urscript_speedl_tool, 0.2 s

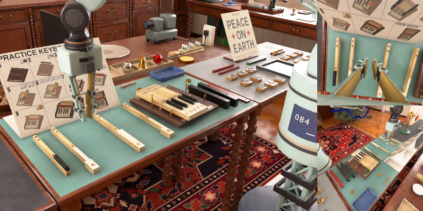R -237 538 980, 2 100 1, 74 -2 67, 19. Base. Camera 624, 2 45 89, 100 -3 0

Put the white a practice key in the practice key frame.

speedl(in_tool([-0.006, -0.211, 0.026, 0.00, 0.00, 0.00]), a=5)
rq_move(228)
set_base([0.000, 0.000, 0.00])
